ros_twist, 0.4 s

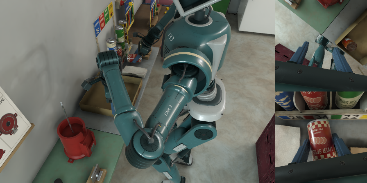R 368 -282 829, 55 12 -83, 20 -98 0, 56. L 294 297 1045, 1 0 -100, 40 -92 0, 61. Base. Camera 50 829 1692, 19 -68 -71, -97 -24 -3

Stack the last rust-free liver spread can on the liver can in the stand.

right_twist: {linear: {x: 0.000, y: 0.000, z: 0.006}, angular: {x: 0.04, y: -0.01, z: -0.03}}
right_gripper: {position: 0.042}
left_twist: {linear: {x: 0.000, y: 0.000, z: 0.000}, angular: {x: 0.00, y: 0.00, z: 0.00}}
left_gripper: {position: 0.061}
cmd_vel: {linear: {x: 0.000, y: 0.000}, angular: {z: 0.000}}
